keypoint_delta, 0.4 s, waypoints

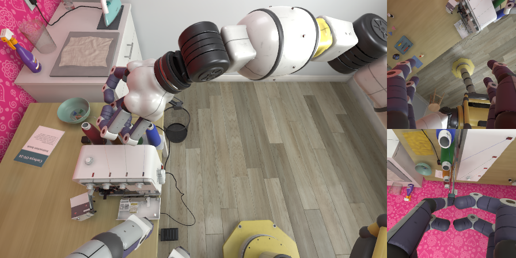R -228 456 297, -77 64 -2, 8 7 -99, 0, tips 0 0 234, 29 18 173, -29 18 173, -29 -18 173. L -95 265 -110, 0 100 0, 56 0 83, 202, tips 29 117 235, 29 -117 235, -29 -117 235, -29 117 235. Camera 1643, 4 87 49, 100 -5 0

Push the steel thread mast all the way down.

R500536501501500499501500499t501499501i500501501m500500500r500500500 L500500500500500500500500500
